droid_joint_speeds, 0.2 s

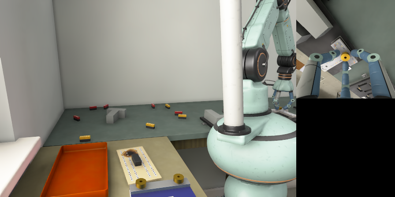R joints 92 41 105 14 35 -4, -40 -498 52, 0 0 -100, -16 -99 0, 33, tips 0 -25 146, 21 12 146, -21 12 147. Torso joints 280. Base. Camera -327 775 381, 70 -67 -25, -70 -72 0

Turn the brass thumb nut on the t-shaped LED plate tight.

[-0.01, -0.02, 0.03, -0.02, -0.05, -2.23, 0.77, 0.000, 0.000, 0.000, 0.000, 0.000, 0.000, 0.000, 0.000, 0.000, 0.000, 0.000, 0.000, 0.00]
